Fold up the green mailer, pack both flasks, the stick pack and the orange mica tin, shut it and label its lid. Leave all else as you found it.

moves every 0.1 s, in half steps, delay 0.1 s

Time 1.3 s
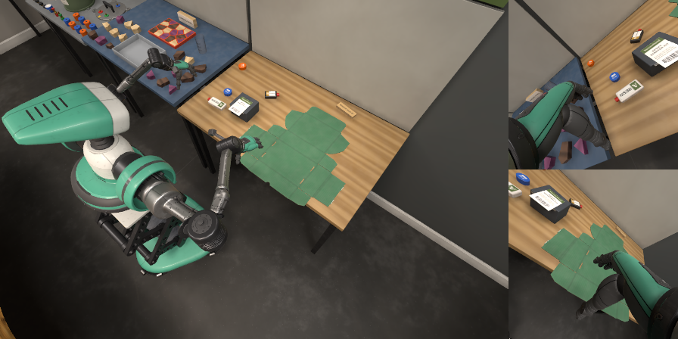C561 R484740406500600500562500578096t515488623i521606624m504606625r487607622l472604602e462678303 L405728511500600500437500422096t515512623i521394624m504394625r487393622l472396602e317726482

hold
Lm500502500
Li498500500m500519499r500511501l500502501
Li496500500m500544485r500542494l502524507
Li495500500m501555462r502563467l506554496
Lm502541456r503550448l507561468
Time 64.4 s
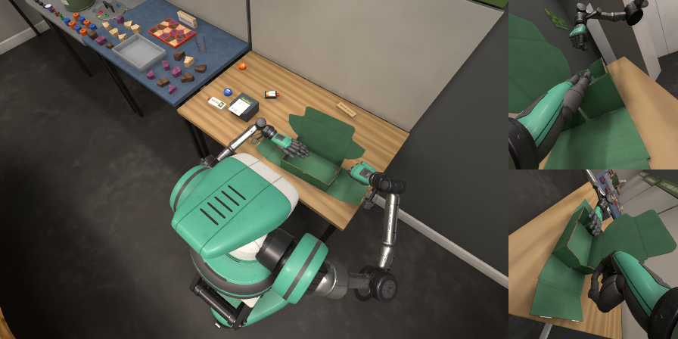C561 R600748375515595526429492570000t516541604i519551606m507544563r490543556l478542551e596735274 L534775423536586463423550540028t553395574i527357597m504347602r482356598l461378586e441751395

Rm500501500r500500499l501500500 Ll499500499
R503500501m500500503r500499502l501499502 Lt503502501l499500500
Rt500501501i500500501m500499504r500499502l500499501 Lt503502501
Rt501497506i498506509m499498509l500499501
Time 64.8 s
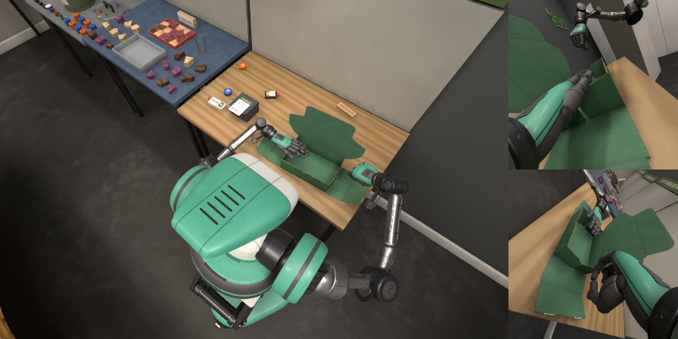C561 R600748375515596525430493571000t517539605i520553607m507544564r490542557l478541552e596735274 L534775423536586463423550540029t556396574i527357597m504347602r482356598l460376584e441751395

Rt500482517i498525519m498501529r500499502l501500501 Lt502502501
Rt499460519i502544516m498530553r500500503l501499504 L499514498
Rt498458512i505542507m500556551r500499504l500499503
Rt499468502i505528498m501553529r500497504l501497504
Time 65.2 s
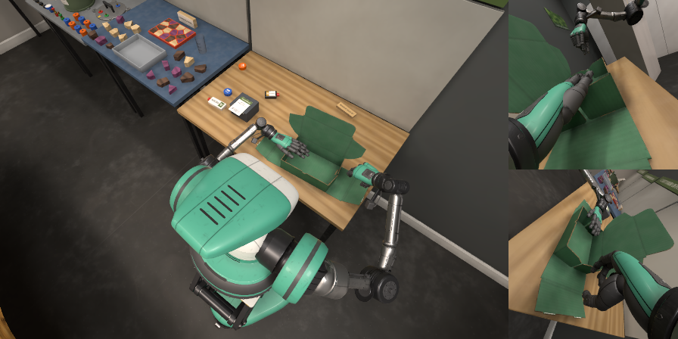C561 R600748375515596525430493571064t516503625i521595627m505569619r490542561l479540555e596735274 L534775423536586463423550540029t556396574i527357597m504347602r482356598l460376584e441751395

Rt499484497m501531506r500498504l500499505 Lt500501502
Rt499493498m501516500
Rr500500502l500500501
Rt499500500i500501500r500500502l500500501 Lt502501501
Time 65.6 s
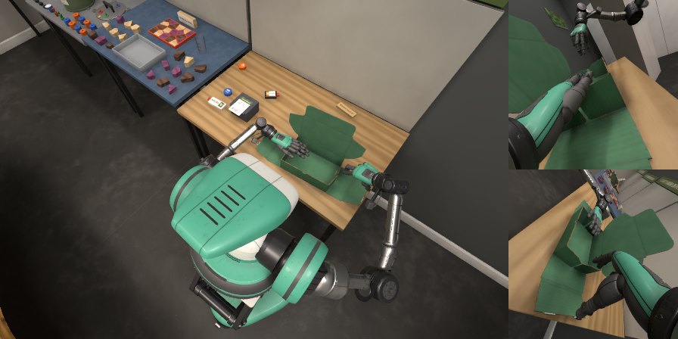C561 R600748375515596525430493571096t515488623i524605625m506603626r490540564l478539559e596735274 L534775423536586463423550540029t555396574i527357597m504347602r482356598l460376584e441751395

R504502501499502503500t500506502i500496501m500495500r500501501 L499516496t502501501
R514506498494512513500t500512502i500490501m500489500r500501501 L499520496t501501501l500501501
R525510494490522522500t500514501i500487500m500489499 L499524496t501501501
R528512491490526527500t500511500i500489500m500489500 L497524497l500502501
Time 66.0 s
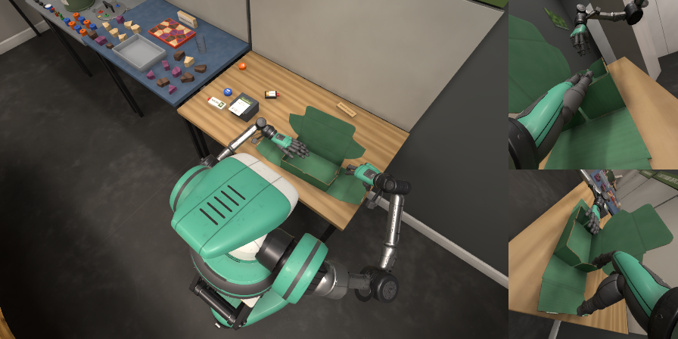C561 R603749374509597521436490576082t515499625i523595626m506596626r490540566l478539560e596735274 L534775423536586463423550540029t554396574i527357597m504347602r482356598l460377584e441751395

R530512490490526527500t500508500i500490500m500489500 Lt502501501
R531512492490526527500t500504500i500495500m500495500
R531512492490526527500t500505500i500496500m500495500 L499522496t503502502l499500500
R528512491490526527500 Ll499499499
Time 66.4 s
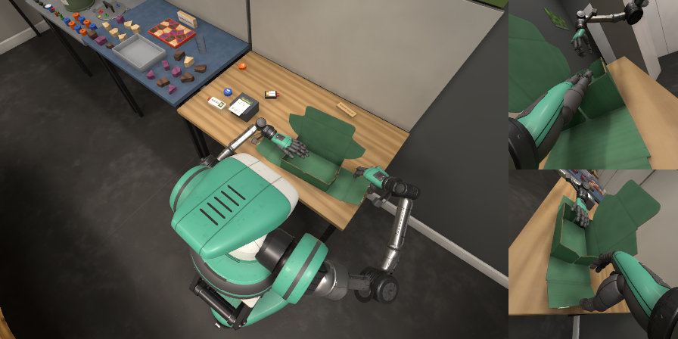C561 R608751371493599513454485588065t515506625i523586625m506587625r490540566l478539560e596735273 L534775423536586463423550540028t554395574i527357597m504347602r482356598l460377584e441751395

R530512490490526527500t500499500m500499500 Lt504503502
R530512490490526527500t500507500i500495500m500496499r500500499l501500498 Ll499500501
R530514490489526525500t500501500i500499500m500499500r499500500l501500500
R530514490489526525500t500507500i500497500m500496500r500500499l500500499
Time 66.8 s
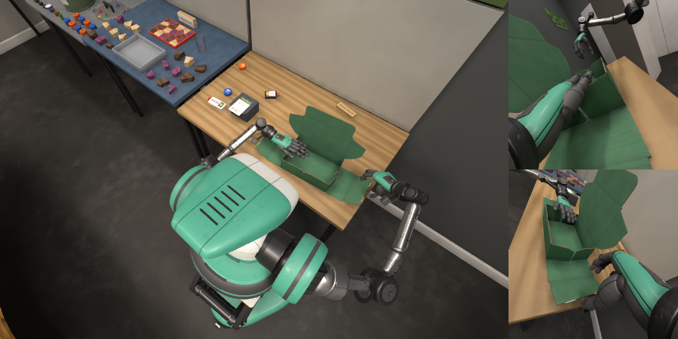C561 R613754368477597509475485596057t515511625i523582626m506583625r490540566l479539559e595735273 L534775423536586463423550540029t555396574i527357597m504347602r482356598l460375583e441751395

R530514490490526527500t500498500i500502500m500501501r500500501l500500501 Ll500504505
R528512491490526527500m500502500
R530514490490526527500 Ll500504504
R530518490489526525500
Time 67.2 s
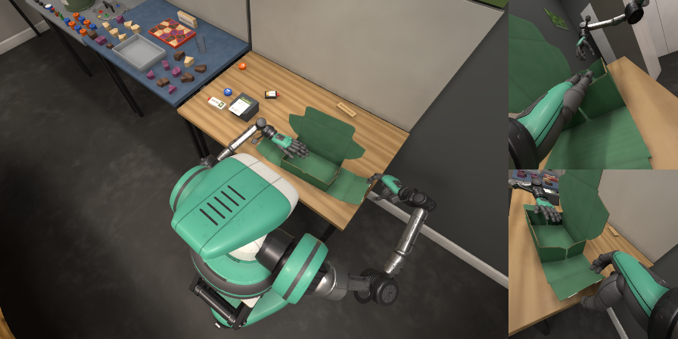C561 R619756366461592508496490599060t515510625i523584626m506584625r490540566l479539560e595735272 L534775423536586463423550540029t556396575i527357597m504347602r482356598l460378586e441751395

R530526490489524525500 Ll499502502
R532542489491522524500
R528560491492518520500 Ll499501501
R517574494495512510500 Ll499501501
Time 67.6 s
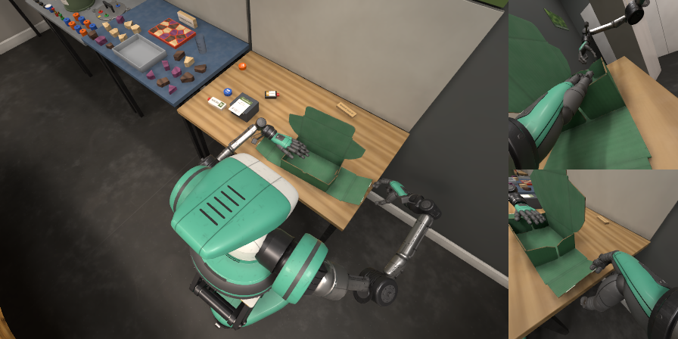C561 R624762363448585509511496599060t515509625i523584626m506585625r490540566l479539560e595736273 L534775423536586463423550540029t556396574i527357597m504347602r482356598l460379587e441751395

R499572504498504501500 Ll499500500
R477546518497500491500 Lt503502501
R461518528497500484500
R461504528498500480500
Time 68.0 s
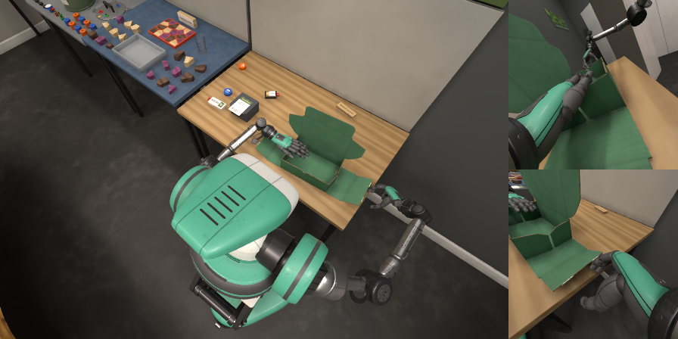C561 R621774365451587509515498599060t515509625i523583626m506585625r490540566l479539560e592740272 L534775423536586463423550540029t556396574i527357597m504347602r482356598l460378586e441751395

R465506522497500478500 Lt502502501l499500500
R467508521496500476500i501502500
R473504519498500480500 Lt504502501
R485504511498500488500 Lt506503501
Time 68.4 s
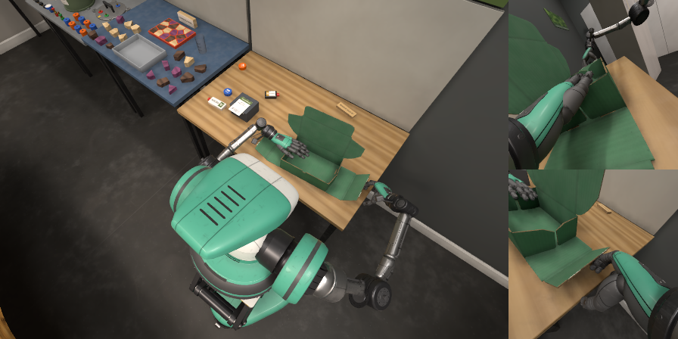C561 R615775369465593507515498599061t515509625i523584626m506585625r490540566l479539560e591741269 L534775423536586463423550540029t555396574i527357597m504347602r482356598l460377585e441751395

Ll500501501
R501500502i501501500 Lt501501502
hold
R497500505499500498500 Lt500501502
